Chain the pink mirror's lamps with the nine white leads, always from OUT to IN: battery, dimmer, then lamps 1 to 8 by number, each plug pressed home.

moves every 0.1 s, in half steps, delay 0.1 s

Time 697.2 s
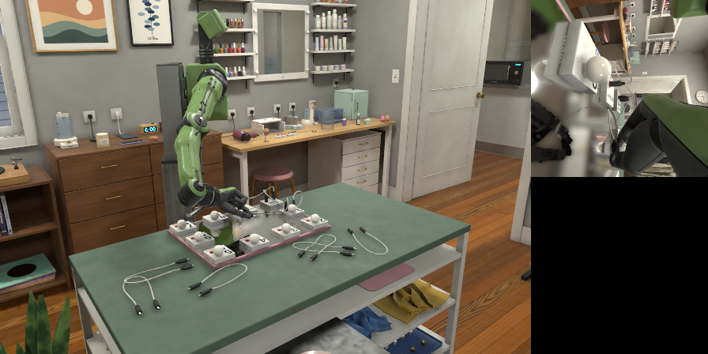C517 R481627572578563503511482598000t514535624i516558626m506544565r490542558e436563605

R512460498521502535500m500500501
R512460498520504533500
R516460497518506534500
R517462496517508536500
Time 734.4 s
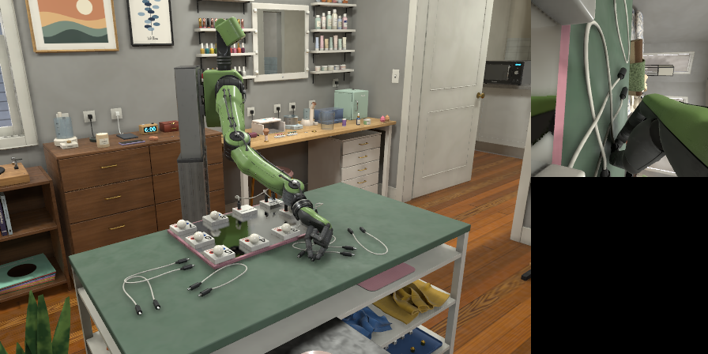C517 R530640521474561425593494463000t514536625i516557627m506544563r490542556e472581611

R498468501496502498500t501511497i502487496
R500470503496502498500t501508498i501490497r500500501
R501480502m500500501
R500490500498500501500t502510497i502491497m500500502r500499502
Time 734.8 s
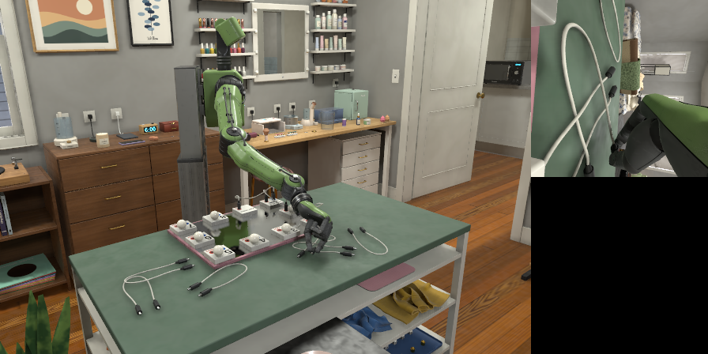C517 R530634521474559424592493463001t514535625i516557627m506545563r490543556e469577609

R500498500
hold
hold
R503474500492498512500
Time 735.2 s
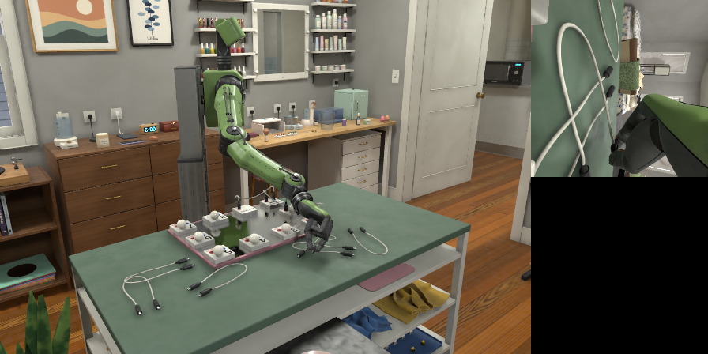C517 R530633520474559423593493463001t514535625i517557627m506545565r490542558e468576608

R508448501484494521500
R518430509479494528500i501489497m500499501r500500501
R524428519479496528500i501490497
R534426534481498524500
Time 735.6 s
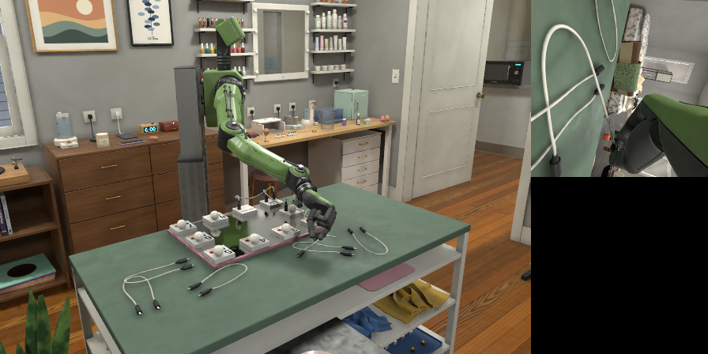C517 R533623521468545417594503466000t514535625i516557627m506544566r490542558e468571607

R537428547483498517500
R541432559488500510500
R541434565490502503500
R541436568493504498500t501511497i501489497
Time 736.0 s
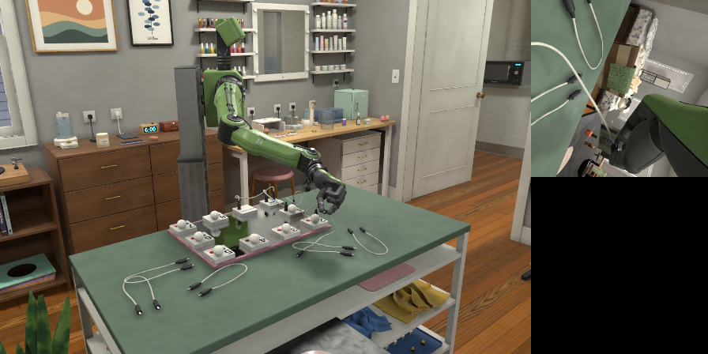C517 R540608531465532412594509466000t514535625i516557627m506544566r490542559e469565604

R538436567495504494500t501512496i501488496m500501499r500501499
R535436570497504490500t501513496i502486495m500501498r500501498
R530436571499504486500t502514496i503485495m500501498
R526434575499502483500t502516495i503484495m500500498r500500498
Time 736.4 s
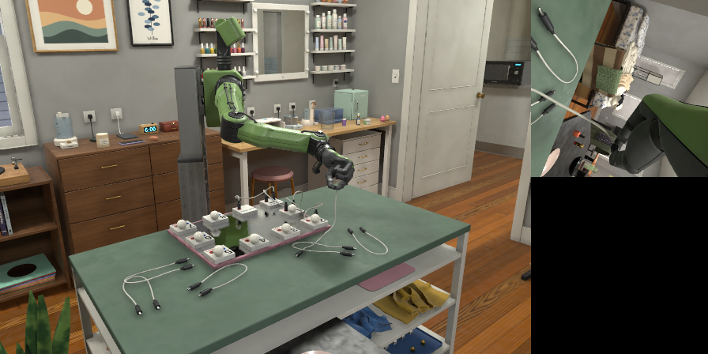C517 R548595545464531412593503464000t514535625i516556627m506545565r490543557e471563604

R520438571500502484500i503484494
R511460545500502490500
R503484516
Rt503514496i501486495
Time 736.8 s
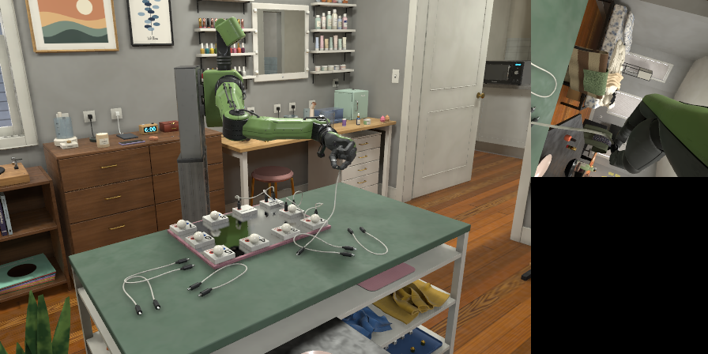C517 R552585557466534412592494462000t513536625i517556627m506545563r490543556e473561604

Rt502510497i500490497
Rt502509498i500491498m500500501r500500501
Rr500500502
Rt503509497m500500502
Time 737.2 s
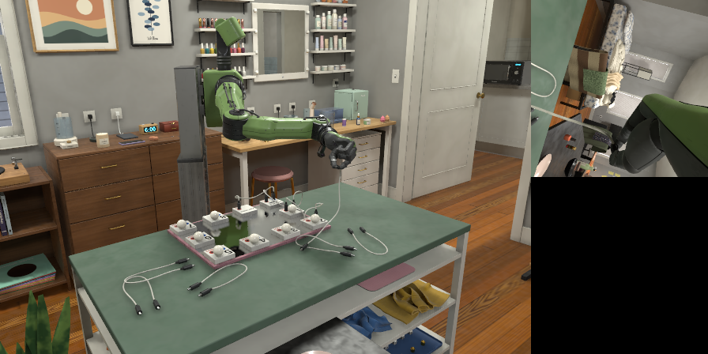C517 R552585556466534412592494462001t514535625i516557627m506545564r490543556e473561604

hold
hold
hold
R501492504
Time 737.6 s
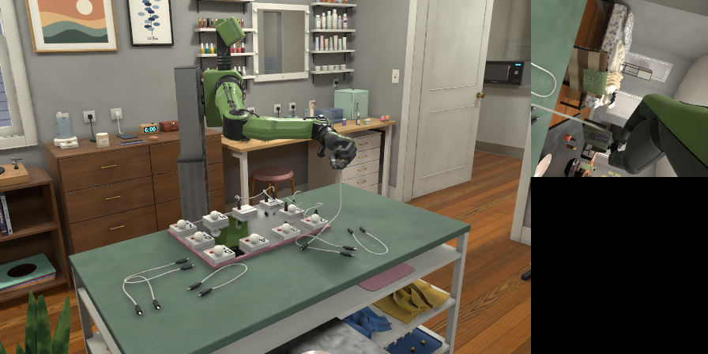C517 R552585556466534412592494462001t515535625i516557627m506545565r490543558e473561604

R504486507499498498500t500510497r500499501
R506476511497498497500
R506468511496498498500
R507456512493498498500
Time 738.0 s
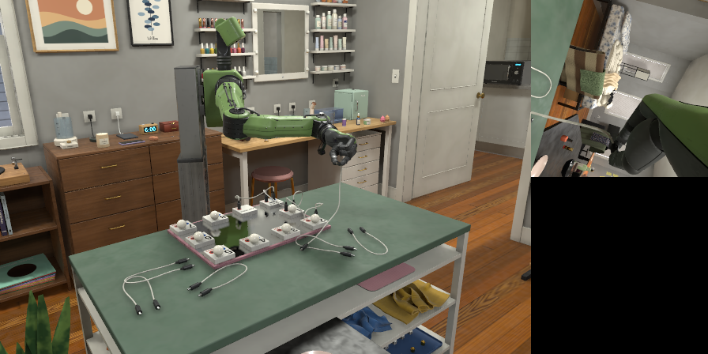C517 R553581558467533412593493463001t514535625i516557627m506545565r490542559e473560604

R505448512492498496500
R502438512492502496500
R498432510490504498500
R495422509487504497500
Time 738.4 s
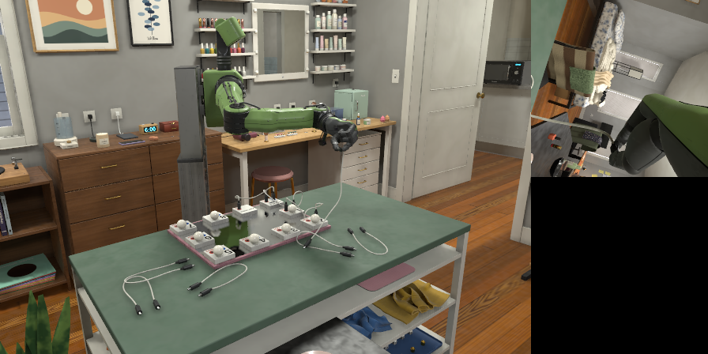C517 R554570560468529410592489463001t514535625i516557627m506545565r490542559e474556603

R489418509486506496500
R484420506486508496500
R481428503487510497500
R480438501489510499500
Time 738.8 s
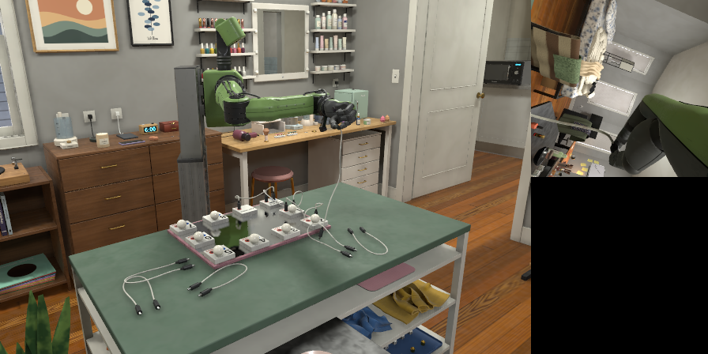C517 R551554561464521409590483460001t514535625i516557627m506545565r490542559e474548602

R479446499490510498500
R480454498492510499500
R483462498494508499500
R486472499494506499500
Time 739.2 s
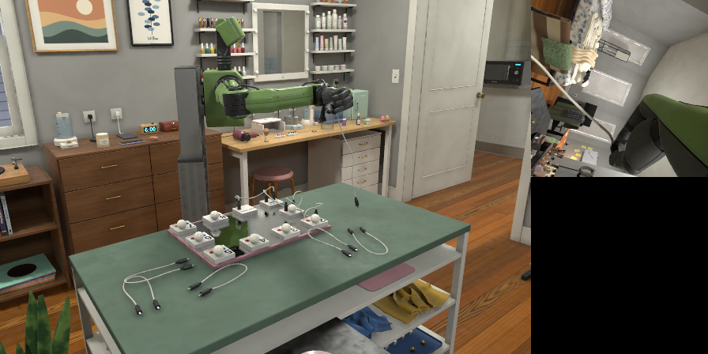C517 R547543561458516411587480456001t514535625i516557627m506545565r490542559e474542602

R490482498496506498500
R494490499
hold
hold
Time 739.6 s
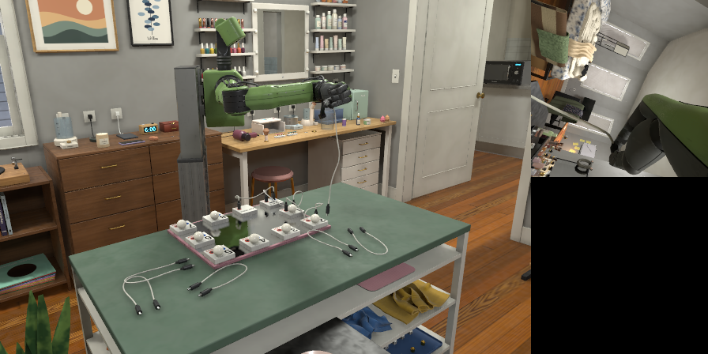C517 R545540561456514412586478453001t514535625i516557627m506545565r490542559e474540602

hold
hold
R500500500
hold
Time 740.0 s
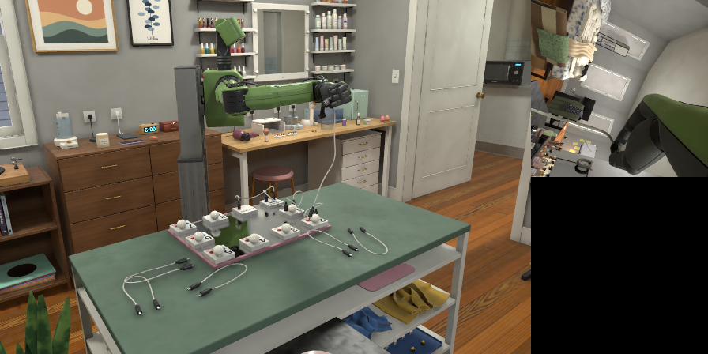C517 R545540561456514412586478453001t514535625i516557627m506545565r490542559e474540602

R500502500
hold
hold
hold
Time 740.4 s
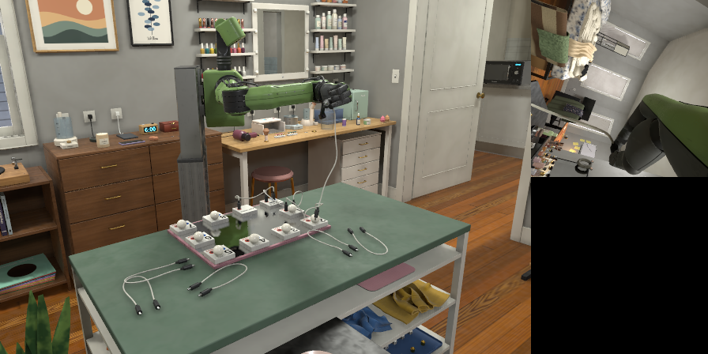C517 R545540561455514412586478453001t514535625i516557627m506545565r490542559e474540602

hold
hold
hold
hold
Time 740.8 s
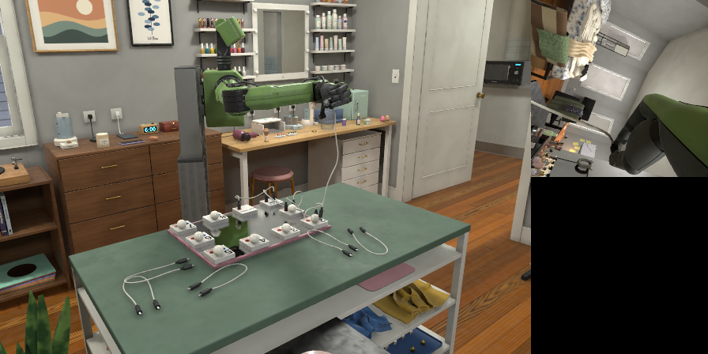C517 R545540561455514412586478453001t514535625i516557627m506545565r490542559e474540602

hold
hold
hold
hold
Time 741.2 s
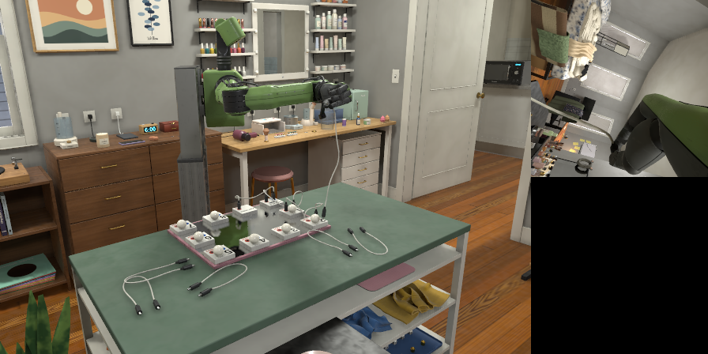C517 R545540561455514412586478453001t514535625i516557627m506545565r490542559e474540602

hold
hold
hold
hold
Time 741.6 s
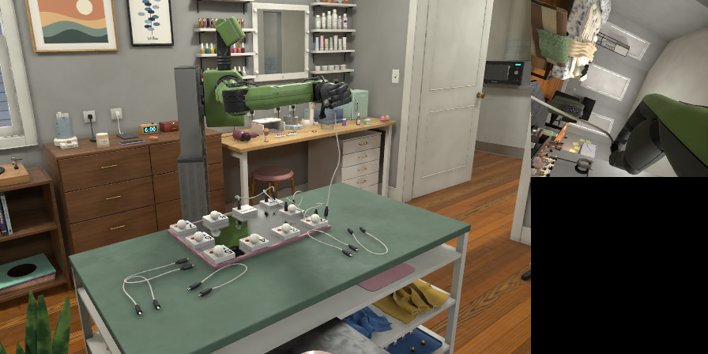C517 R545540561455514412586478453001t514535625i516557627m506545565r490542559e474540602

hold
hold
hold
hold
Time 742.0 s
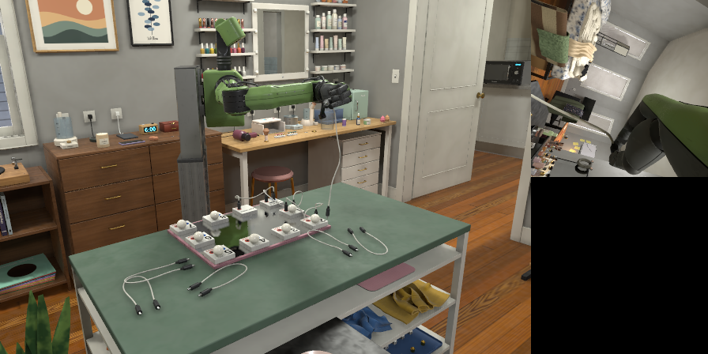C517 R545540561455514412586478453001t514535625i516557627m506545565r490542559e474540602

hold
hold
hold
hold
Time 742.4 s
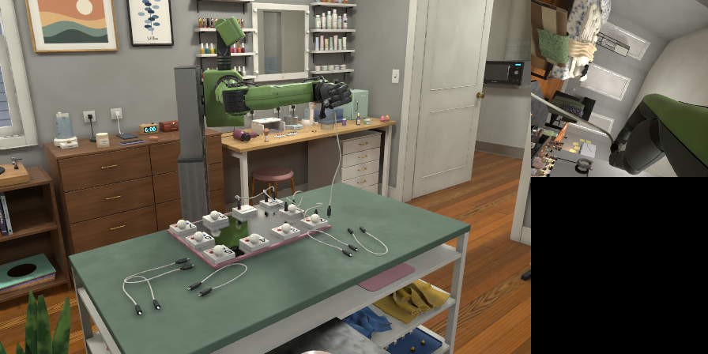C517 R545540561455514412586478453001t514535625i516557627m506545565r490542559e474540602

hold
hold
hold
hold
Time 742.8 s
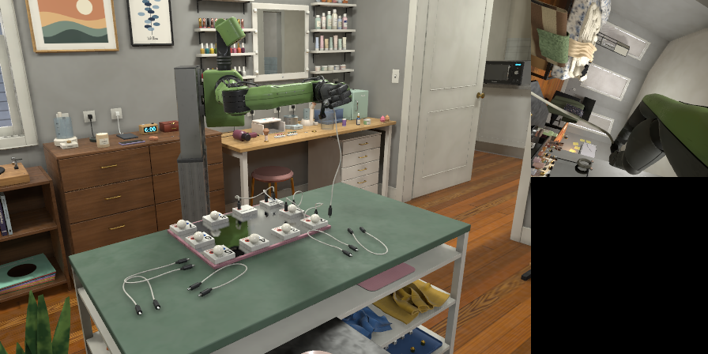C517 R545540561455514412586478453001t514535625i516557627m506545565r490542559e474540602

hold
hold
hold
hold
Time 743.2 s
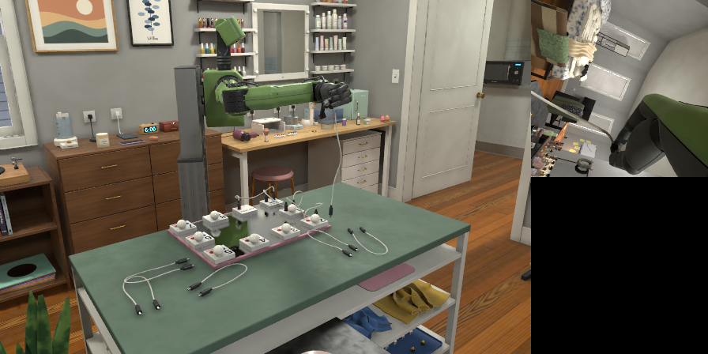C517 R545540561455514412586478453001t514535625i516557627m506545565r490542559e474540602

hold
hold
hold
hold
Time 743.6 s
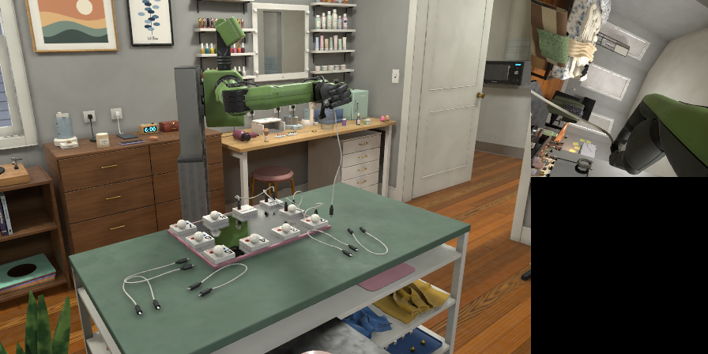C517 R545540561455514412586478453001t514535625i516557627m506545565r490542559e474540602

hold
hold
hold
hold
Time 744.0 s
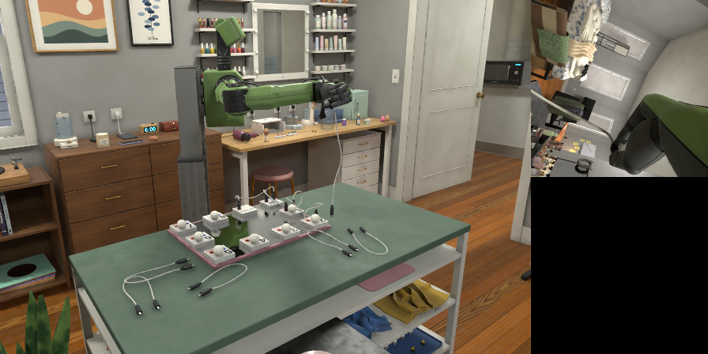C517 R545540561455514412586478453001t514535625i516557627m506545565r490542559e474540602

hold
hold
R498492501e500494500
R498476501e500480500
R501462502e500466500
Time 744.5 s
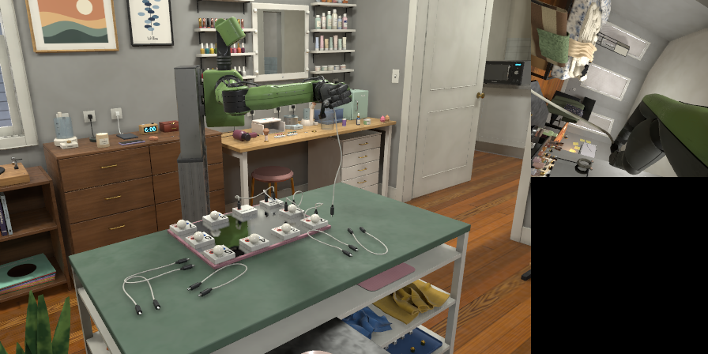C517 R545540561455514412586478453001t514535625i516557627m506545565r490542559e474540602

R501456502e500458500
R500462503e500460500
R500478500e500474500
R500494500
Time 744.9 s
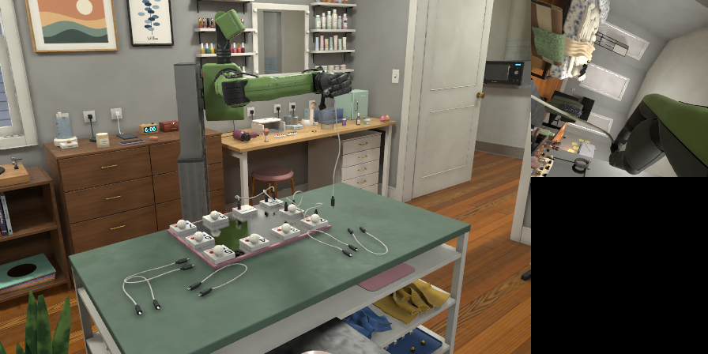C517 R545531561456514412586478453001t514535625i516557627m506545565r490542559e474532602

hold
hold
hold
Rt500510497
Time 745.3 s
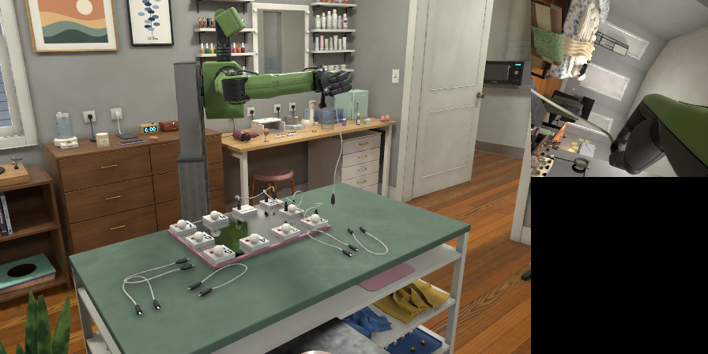C517 R545531561455514412586478453001t514535625i516557627m506545565r490542559e474531602

hold
R503500500502500499500
R503500500502498496500
R506500501502498490500
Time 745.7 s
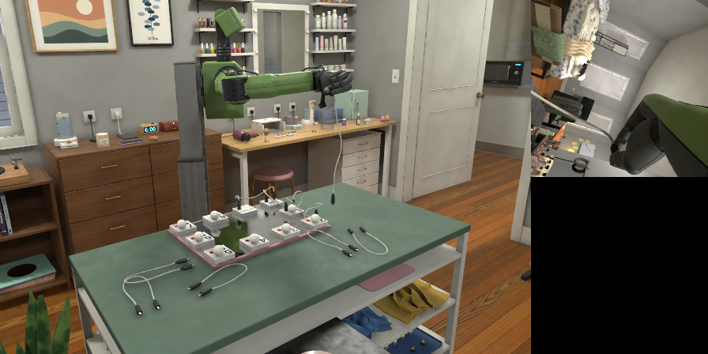C517 R546531561456515412586478453000t513535625i516557627m506545565r490542559e474531602

R508500501503496487500
R513500500504494483500
R516502500506494479500
R518502500508492475500
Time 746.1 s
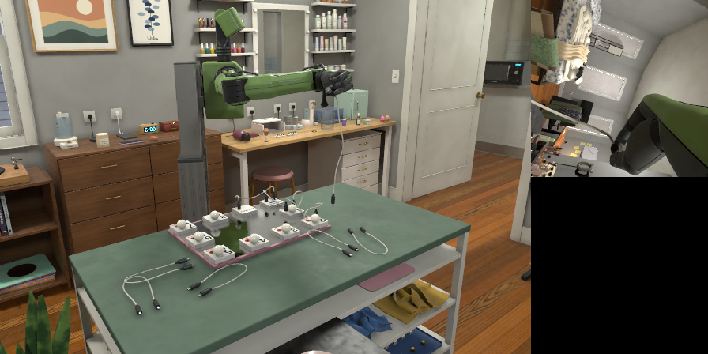C517 R547531561459520411585472455000t513535625i516557627m506545565r490542559e474532602

R521502501510492474500
R524500501511490470500
R527502501512490467500
R528502503512490464500
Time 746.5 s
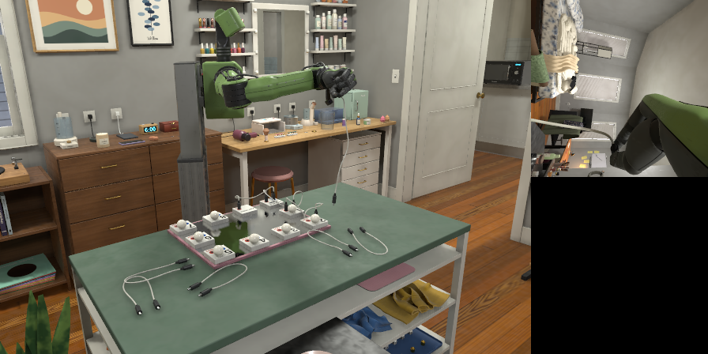C517 R552532561469533411581459457000t513535625i516557627m506545565r490542559e475535602

R528502503513490463500
R530502501513490463500
R530502501515490464500
R530502501516490463500
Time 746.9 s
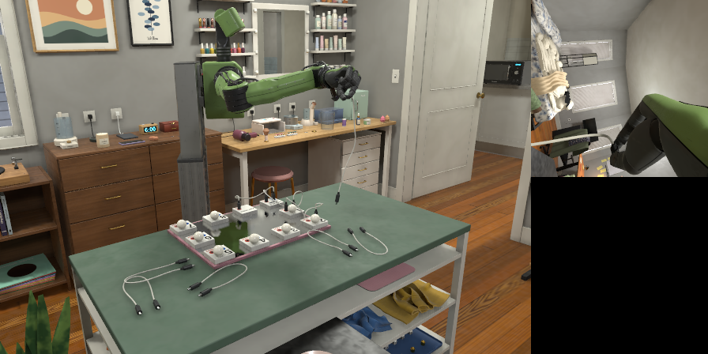C517 R558533561486547413571443458000t513535625i516557627m506545565r490542559e476538602

R530502501516492463500
R530502501516492463500t503510498
R528502503518492465500
R528502503518492465500
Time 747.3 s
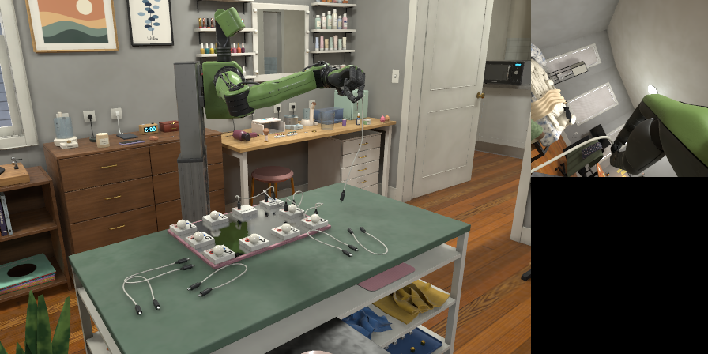C517 R565534561505558419557432454001t513535625i516557627m506545565r490542559e477541603

R530502501518492465500
R530504501520494465500
R530504501520494465500
R530506501520494465500
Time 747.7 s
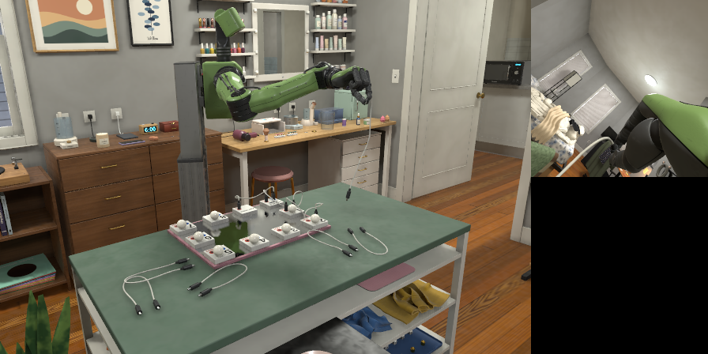C517 R572535562524565428541426447001t513535625i516557627m506545565r490542559e479546604

R528504500519494466500
R527504501520494465500
R527504501522494467500
R528506503522494467500
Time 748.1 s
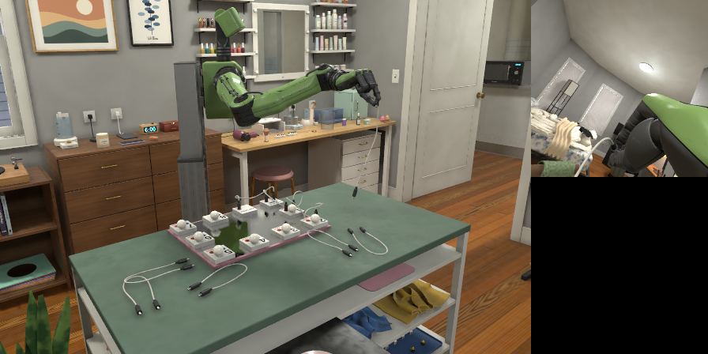C517 R579536562543566438525426438001t513535625i516557627m506545565r490542559e481549605

R528506500522494467500
R527506501523496468500
R527506501524496467500
R527506501524496467500
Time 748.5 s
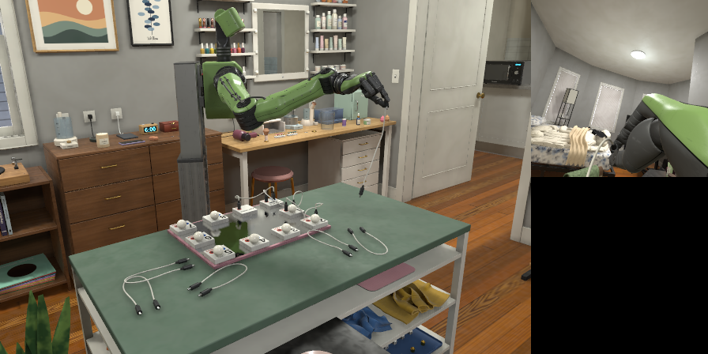C517 R585538562560563451511432427001t513535625i516557627m506545565r490542559e484553607

R527506501523496468500
R527506501523496468500
R525506502524496467500
R525508502526496468500
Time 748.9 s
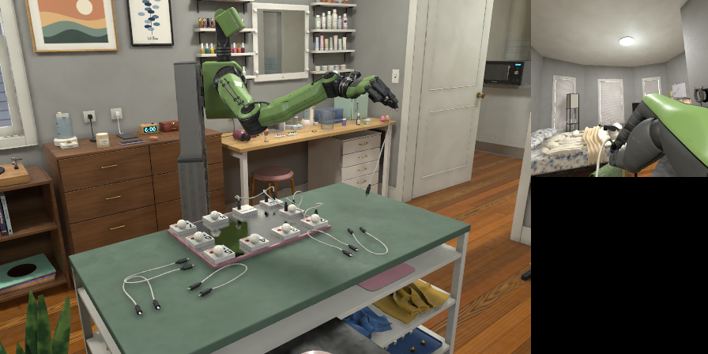C517 R592539563575554463499445417001t513535625i516557627m506545565r490542559e488557609

R525506502524496470500
R525506502524496470500
R525508502526496468500
R525508502527496470500
